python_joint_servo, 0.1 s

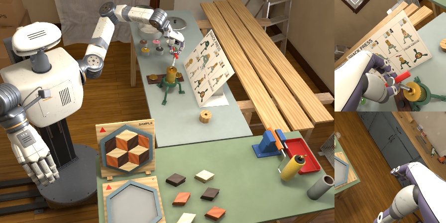R joints 133 42 -87 85 -86 97 -136, 537 -219 1282, 0 0 -100, 100 0 0, 96, tips 15 -12 123, 21 106 124, 4 106 125, -13 107 122, -28 104 102. L joints 66 134 -46 114 88 -82 50, 230 636 1121, 0 0 -100, -48 -88 0, 13, tips 15 -31 124, 24 -58 125, 6 -60 126, -10 -42 56, -22 -42 51. Torso joints 615. Base. Camera 1053 -301 2032, -44 50 -75, 68 73 9
right.servo_j([2.316, 0.735, -1.515, 1.489, -1.506, 1.699, -2.380])
right.gripper.move(0.096)
right.move_thumb(0.015, -0.012, 0.123)
right.move_index(0.021, 0.106, 0.124)
right.move_middle(0.004, 0.106, 0.125)
right.move_ring(-0.013, 0.107, 0.122)
right.move_little(-0.028, 0.104, 0.102)
left.servo_j([1.160, 2.330, -0.805, 1.984, 1.529, -1.436, 0.866])
left.gripper.move(0.013)
left.move_thumb(0.015, -0.031, 0.124)
left.move_index(0.024, -0.058, 0.125)
left.move_middle(0.006, -0.060, 0.126)
left.move_ring(-0.010, -0.042, 0.056)
left.move_little(-0.022, -0.042, 0.051)
torso.move(0.615)
base.move(0.000, 0.000, 0.000)

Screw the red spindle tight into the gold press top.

right.servo_j([2.315, 0.736, -1.515, 1.489, -1.507, 1.698, -2.382])
left.servo_j([1.194, 2.345, -0.843, 2.001, 1.534, -1.412, 0.826])
left.gripper.move(0.000)
left.move_thumb(0.018, -0.059, 0.113)
left.move_index(0.021, -0.045, 0.120)
left.move_middle(0.005, -0.045, 0.119)
left.move_ring(-0.011, -0.042, 0.056)
left.move_little(-0.021, -0.041, 0.051)
